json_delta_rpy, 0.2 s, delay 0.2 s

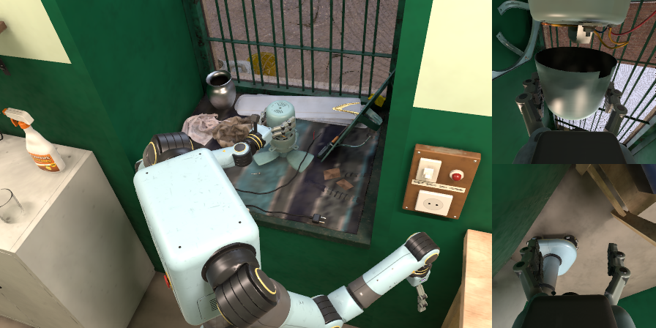R 509 -241 41, -5 0 -100, 0 -100 0, 104. L 485 475 211, 90 43 3, -43 90 0, 98. Camera -50 -677 1342, 21 65 -73, 90 -43 -12

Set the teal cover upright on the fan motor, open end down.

{"left": {"position": {"x": 0.1, "y": -0.1, "z": -4.6}, "grip": 0.82}}
